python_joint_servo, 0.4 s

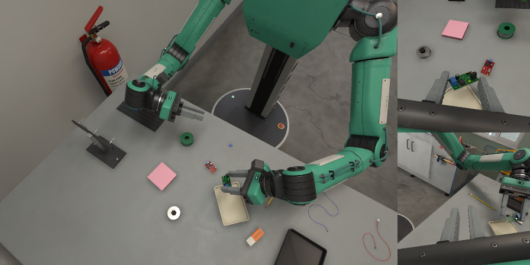R joints 43 13 -24 82 -73 98 -92, 579 -19 178, -43 87 -24, 74 49 46, 15. L joints 43 35 -30 93 79 -75 125, 681 176 110, 28 -69 -67, -96 -17 -22, 49. Torso joints 637. Camera 874 206 768, -36 -28 -89, -62 78 0
right.servo_j([0.759, 0.222, -0.418, 1.433, -1.270, 1.713, -1.604])
right.gripper.move(0.015)
left.servo_j([0.746, 0.607, -0.525, 1.618, 1.387, -1.310, 2.190])
left.gripper.move(0.049)
torso.move(0.637)

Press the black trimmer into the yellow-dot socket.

left.servo_j([0.808, 0.599, -0.626, 1.528, 1.135, -1.376, 2.545])
left.gripper.move(0.039)
